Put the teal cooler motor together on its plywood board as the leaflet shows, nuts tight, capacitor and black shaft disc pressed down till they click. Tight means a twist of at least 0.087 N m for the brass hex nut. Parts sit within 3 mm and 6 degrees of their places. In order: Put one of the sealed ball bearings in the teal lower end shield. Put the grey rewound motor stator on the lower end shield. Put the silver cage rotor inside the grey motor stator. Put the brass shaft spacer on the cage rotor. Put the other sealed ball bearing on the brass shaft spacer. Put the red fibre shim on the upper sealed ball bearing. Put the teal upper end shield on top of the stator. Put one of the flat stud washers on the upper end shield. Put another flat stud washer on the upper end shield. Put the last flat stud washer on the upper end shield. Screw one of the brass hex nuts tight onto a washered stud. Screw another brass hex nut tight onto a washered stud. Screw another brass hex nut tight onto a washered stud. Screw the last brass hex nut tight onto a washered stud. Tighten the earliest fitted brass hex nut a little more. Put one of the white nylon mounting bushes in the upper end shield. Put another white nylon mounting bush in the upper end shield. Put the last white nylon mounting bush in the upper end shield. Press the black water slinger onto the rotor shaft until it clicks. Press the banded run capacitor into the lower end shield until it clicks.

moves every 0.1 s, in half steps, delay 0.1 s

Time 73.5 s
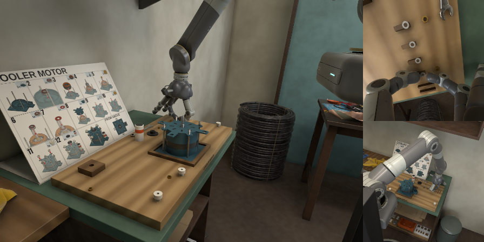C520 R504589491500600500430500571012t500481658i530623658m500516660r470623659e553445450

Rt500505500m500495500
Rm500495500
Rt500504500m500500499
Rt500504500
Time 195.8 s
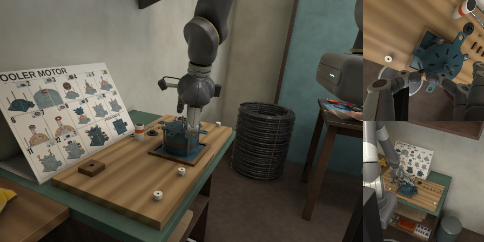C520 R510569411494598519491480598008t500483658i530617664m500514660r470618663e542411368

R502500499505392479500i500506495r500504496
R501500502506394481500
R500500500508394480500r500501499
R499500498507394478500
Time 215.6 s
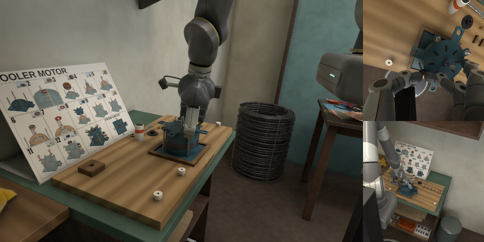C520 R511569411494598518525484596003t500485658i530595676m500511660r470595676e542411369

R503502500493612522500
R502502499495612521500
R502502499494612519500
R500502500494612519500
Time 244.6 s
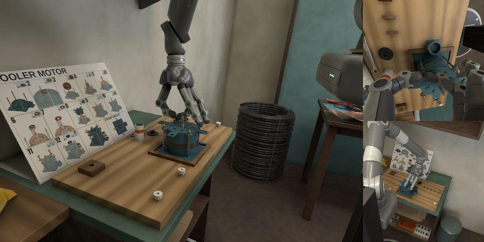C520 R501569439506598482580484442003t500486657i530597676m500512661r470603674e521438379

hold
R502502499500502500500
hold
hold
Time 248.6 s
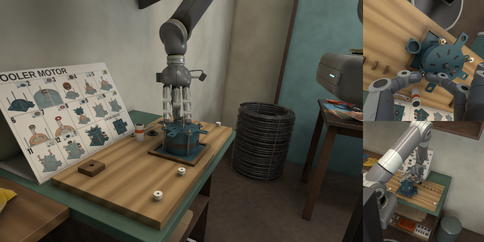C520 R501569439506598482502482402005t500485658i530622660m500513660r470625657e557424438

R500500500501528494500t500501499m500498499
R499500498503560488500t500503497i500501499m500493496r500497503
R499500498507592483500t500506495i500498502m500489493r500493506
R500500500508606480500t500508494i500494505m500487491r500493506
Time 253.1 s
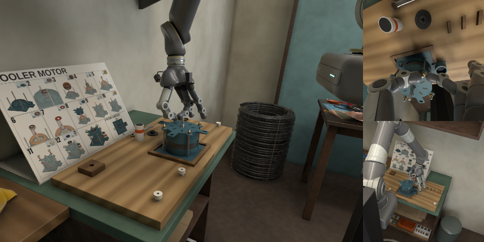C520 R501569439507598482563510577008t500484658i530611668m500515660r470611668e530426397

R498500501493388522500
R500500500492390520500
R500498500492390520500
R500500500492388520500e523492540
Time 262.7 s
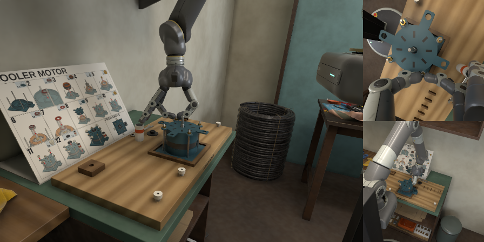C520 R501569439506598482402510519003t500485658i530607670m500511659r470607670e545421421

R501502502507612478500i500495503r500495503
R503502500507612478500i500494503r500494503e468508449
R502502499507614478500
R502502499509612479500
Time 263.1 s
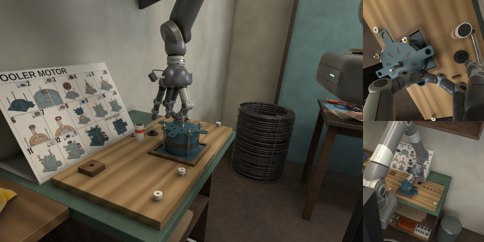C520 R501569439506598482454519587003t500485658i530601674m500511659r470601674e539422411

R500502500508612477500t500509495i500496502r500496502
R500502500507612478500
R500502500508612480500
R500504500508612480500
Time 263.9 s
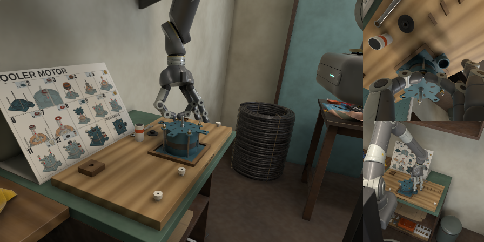C520 R501569439506598482596499527002t500486658i530596676m500512660r470597676e527430390

R503504500507612478500
R503504500508612477500
R502504499507606478500
R502504499503564488500
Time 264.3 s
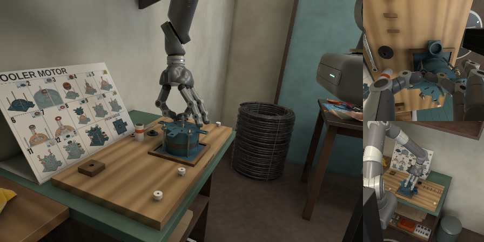C520 R501569439506598482582485445003t500486658i530596676m500512661r470597676e521438380

R502504499501522494500
hold
hold
R502502499500496500500t500506497i500499500m500489494r500499500
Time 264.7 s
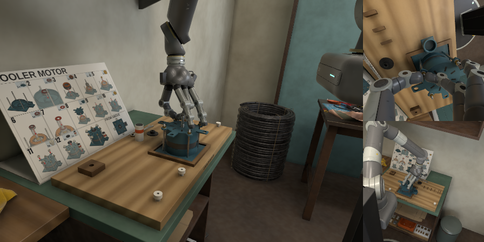C520 R501569439506598482569483429003t500486657i530596676m500512661r470597676e520442376

R503502500498490501500t500502499m500496498
R503502500498474504500t500499500i500501500m500501500r500501500
R503502500496452508500t500498500i500501500m500502500r500501500
R502502499495424513500t500497500m500502500
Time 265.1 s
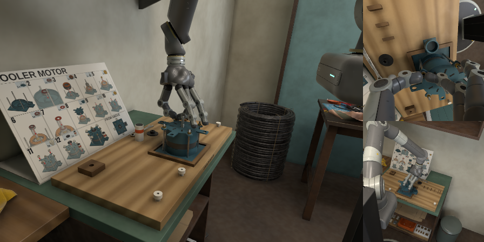C520 R501569439506598482579484440004t500486658i530597676m500513661r470597676e520440377

R502502499494404516500
R500500500494396519500t500499500i500506497m500501500r500506497
R501500502492396520500i500515491r500515491
R501500502492396520500i500515491m500500499r500515491
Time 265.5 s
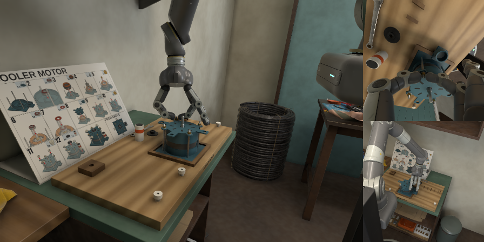C520 R501570439506598482599495509008t500483658i530600675m500515661r470600674e524434385

R498498501494396519500i500515490r500515490
R498498501494396519500i500511492r500511492
R498500501493402517500
R497500500495440511500m500497498
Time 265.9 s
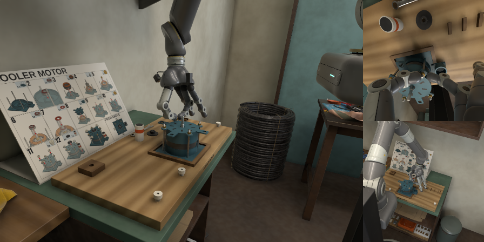C520 R501570440506598482562510577011t500483658i530617663m500517661r470617663e529427395

R499500498t500501500m500496498
R500500497500498500500m500495498
hold
Ri500506495m500495497r500505495
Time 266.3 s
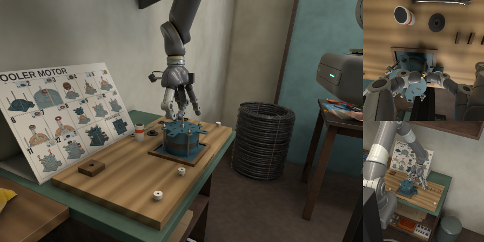C520 R501570440507598482547513587012t500483658i530619662m500518661r470619662e531426399

R500498497t500503498i500503498m500492496r500502498
R500498497498502501500t500506496i500495504m500488493r500495504
Rt500508495m500486492
R501500502500502500500t500507497i500492506r500492506
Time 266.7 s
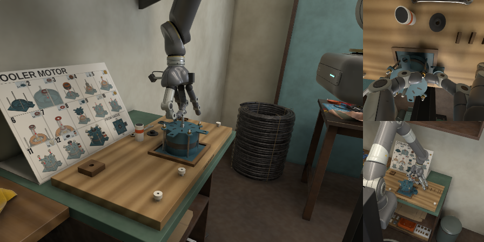C520 R501569439506598482548513587004t500485657i530619662m500513659r470619662e531426399

R500500500500512497500i500492506r500492506
R500500500502528496500i500492505m500489494r500492505
R503500500505556489500t500507496i500492505m500488494r500492505
R502502499506584484500i500492505r500492505
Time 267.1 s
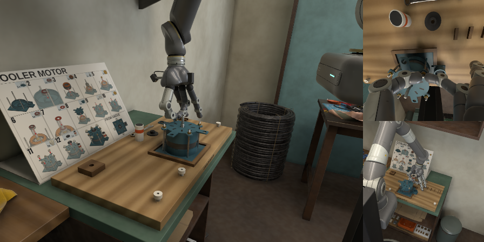C520 R501569439505598482561511578004t500485657i530609669m500513659r470609669e531426398

R502502499504596482500t500508496i500492505r500492505
R502502499504594482500i500492504r500492505
R502502499506582484500r500493504e477528457
R502502499505566487500
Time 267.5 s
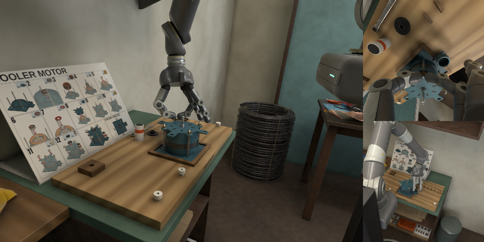C520 R501569439506598481598498520004t500485657i530600674m500513660r470600674e526430390

R502502499503548490500i500496502r500498501
R502504499501532494500
R503504500500516497500t500509496m500489495r500499500
Rt500509495
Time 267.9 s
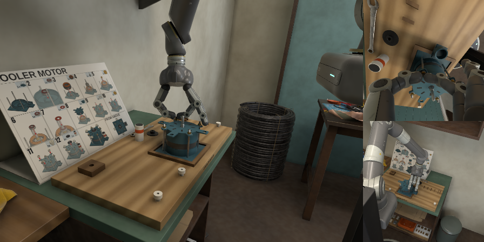C520 R501569439505598481599492487002t500485658i530595676m500511658r470597676e524434384

Rr500499500
Rr500498500
R500500500500500500500
hold
Rm500490495
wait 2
R501502502500498497500t500508495
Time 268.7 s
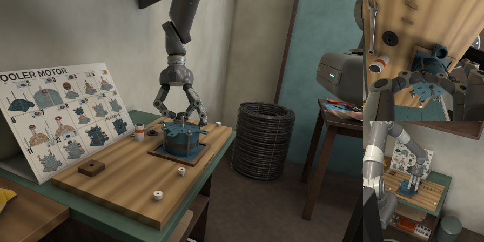C520 R501569439505598482599493486002t500486658i530595677m500511658r470594676e524434384

R501504502500492497500t500504498m500496498
R501504502500474503500t500499500m500500501
R501504502496452508500t500498500m500502500
R501504502495430513500
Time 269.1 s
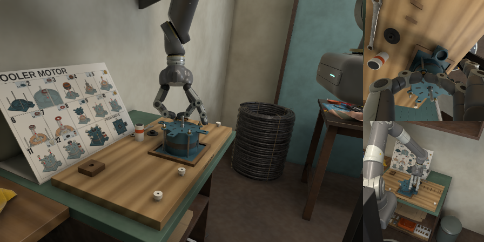C520 R501569439506598482600494500003t500485658i530595677m500511659r470594676e524434385

R498504501494412516500
R498502501494406516500t500499500i500502499r500502499
R498498501494406516500i500504498r500504498
R498498501493406517500t500499500
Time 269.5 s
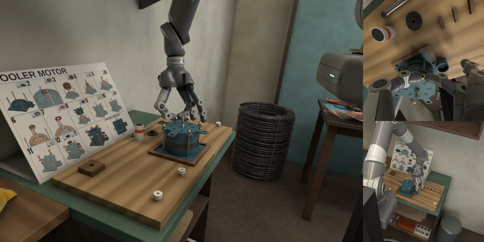C520 R501570439507598482578506562005t500484658i530595676m500513658r470595676e527429393

R500498500493412517500
R500500500495446511500
hold
R500500500500498500500
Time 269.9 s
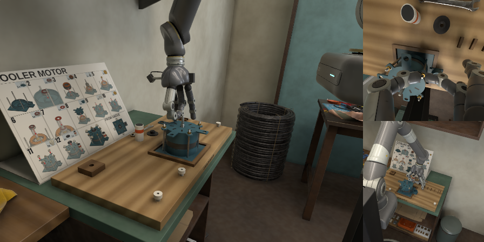C520 R501570439507598482537515592007t500483658i530598675m500513658r470597674e532426400

hold
R501498502501496502500
R501498502497466507500
R503498500497438512500
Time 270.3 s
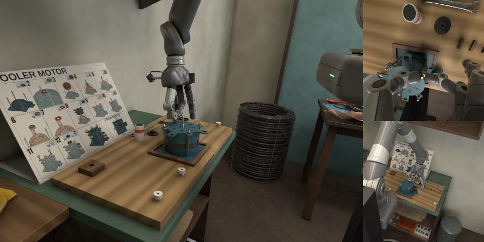C520 R501569439506598482532515594007t500483658i530598675m500513658r470598674e532425400

R501498502497454510500
hold
hold
hold
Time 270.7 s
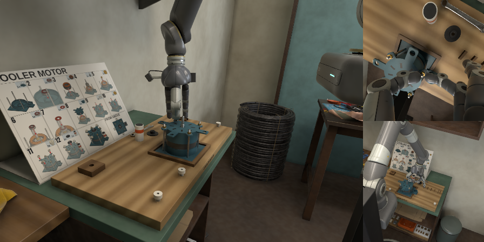C520 R501569440506598482505518598007t500483658i530598675m500513658r470598674e535424404

Rt500505500i500526482m500498502r500527483
Rt500501500m500497502
Rm500496501
Rm500495500
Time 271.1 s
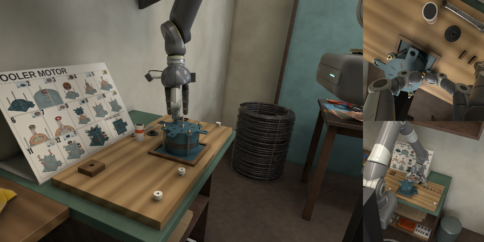C520 R501569439506598482505518598004t500484658i530620660m500511660r470621660e535424404

Rt500505497i500501500m500494496r500501499
Rt500511494i500496504m500486491r500497503
Rt500517490i500493506m500478484r500493506
R500502500502510499500t500518489i500493506m500475481r500492507
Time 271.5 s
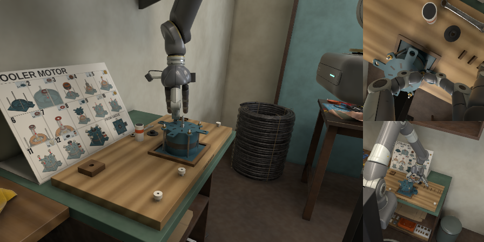C520 R501569440506598482505518598003t500484658i530622659m500510660r470623659e535424404

R500502500502526496500t500519488i500492506m500474480r500490508
R502502499501546492500i500492506r500492506
R500502500503564488500i500492506m500473480r500493505
R500502500505572487500i500492505
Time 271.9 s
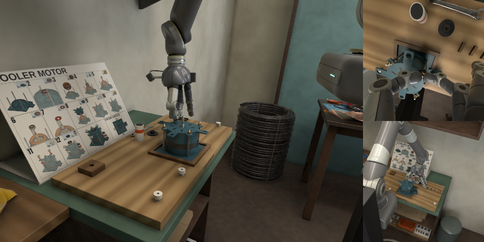C520 R501569440506598482531516594002t500485658i530612667m500510661r470611668e533424402

R500504500505574487500i500492505
R500504500504576485500
R501504502504574485500i500494503r500499501
R501504502503566488500
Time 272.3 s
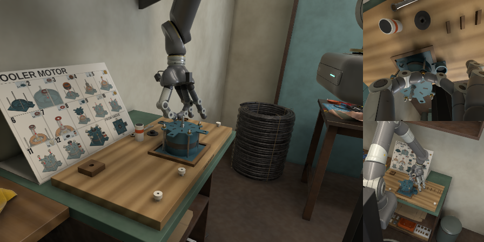C520 R501569439506598482577507563002t500485658i530604672m500511661r470608670e529427395

R501502502503554490500
R501504502503540493500t500517489i500496502m500472479
R501504502503528493500
Ri500496502m500472478
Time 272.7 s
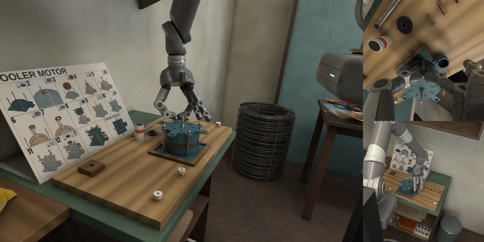C520 R501569439505598482595501532002t500485658i530599675m500511661r470606671e527430390

R501502502499506498500
hold
hold
R501502502502518496500
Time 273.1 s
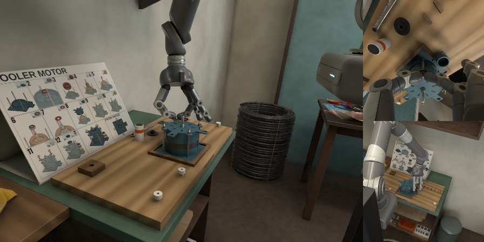C520 R501569439506598482596500528002t500485658i530596676m500511661r470606672e526430390

R500502500503536493500
R500502500503544490500
R502502499503546490500
R502502499503546490500
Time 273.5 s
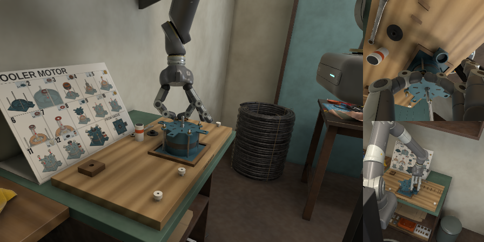C520 R501569440506598482600494503003t500485659i530596676m500511661r470606672e525432387

R502502499503548490500
R500502500503548490500
R499502498503546493500
R499502498503546493500
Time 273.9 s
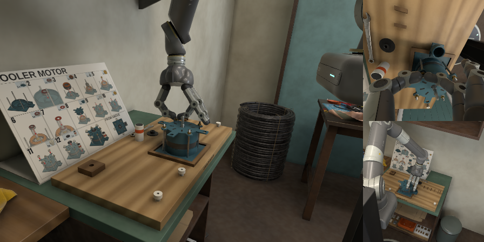C520 R501569439506598482594488468003t500485659i530596676m500511661r470606672e523436382

R499502498503544490500
R499502498501536492500
R499502498501524494500
R500502500500512497500
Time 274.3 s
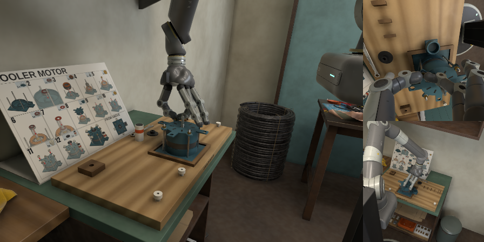C520 R501569439506598482579485441002t500485659i530596676m500511661r470606672e521439379

hold
hold
Rt500509495m500484490
Rt500499500m500499500r500501500
Rt500498500m500501500
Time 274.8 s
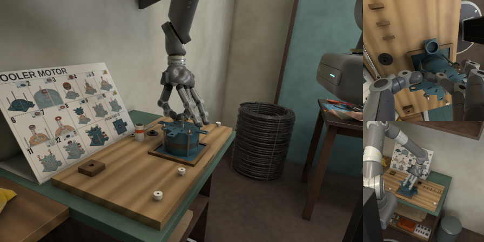C520 R501569439506598482578484439002t500485659i530596676m500511661r470606672e521439378

Rt500497500m500503500
Rt500496500m500504500r500500501
Rm500504500r500498502
Ri500502499m500504500r500501500
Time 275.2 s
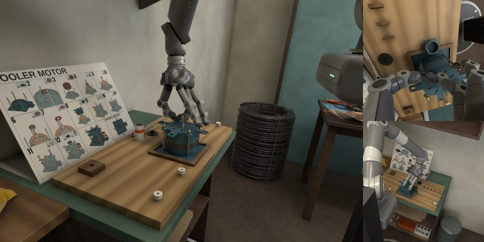C520 R501569439506598482578484439009t500482659i530596676m500514662r470607671e521440378

Rt500500499i500515492m500502499r500508495
R500492500i500520488m500500499r500515489
R500478500i500520486m500499499r500512491
R498470494500494500500i500512491
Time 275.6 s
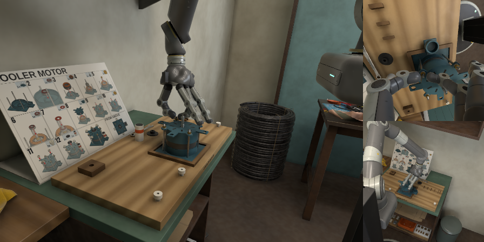C520 R501568439506598482578484439012t500481658i530611668m500516661r470615666e521439378

R494470485502480499500t500501500i500510492r500507494
R486476473503458498500r500506495
R478484462504434495500
R475490454504422495500i500502498
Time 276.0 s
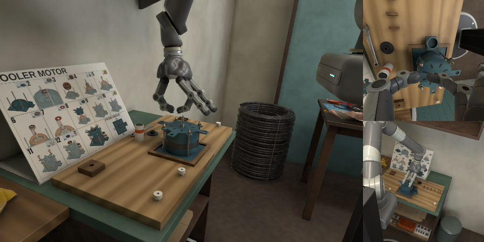C520 R499562435511598485589484458010t500482658i530623658m500516661r470623658e523434374

R477492455505418497500r500501499
R480494455506418498500
R477498455506420498500
R481504460504436499500
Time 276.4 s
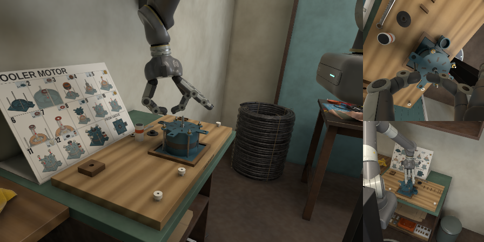C520 R494561425518598499597482519010t500482658i530625657m500516660r470623658e526431366

R486508470503458500500r500502498
R492506486503478500500
R497504495502492499500
hold
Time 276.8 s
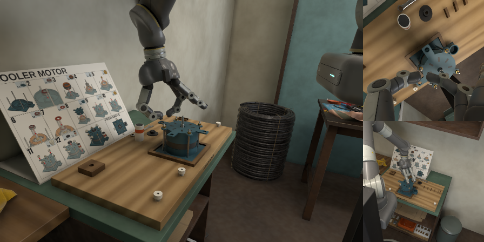C520 R492562420518598507587481545010t500482658i530625657m500516660r470623659e529429360

hold
hold
R502508499501506502500
R502520499501512502500
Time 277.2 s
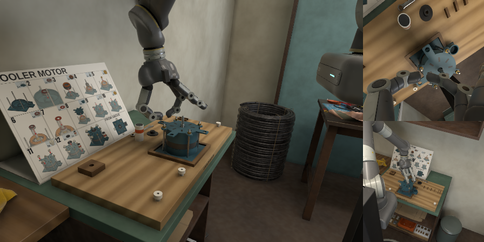C520 R492562420518598507588481544010t500482658i530625657m500516660r470623659e528429360

R500528500501512502500
R501528502501508502500
R500522500
R500514500
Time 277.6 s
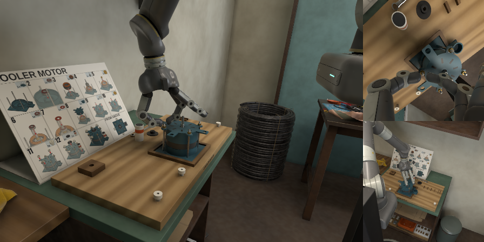C520 R492568420518598506591481538010t500482658i530625657m500516660r470623659e526433360

hold
hold
hold
Rt500504500m500495500r500502498
R498500501499500498500t500505500
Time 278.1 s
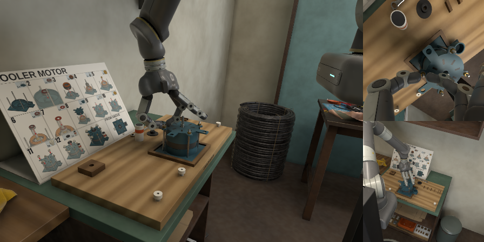C520 R492569420517598506591482538010t500482658i530625657m500516660r470623659e526434360

Rm500494500
R500500500500502500500t500504500m500499499
R500500500503512500500t500501499i500499501m500496497r500502498
R500502500506524501500t500503497i500494505m500491495r500499501
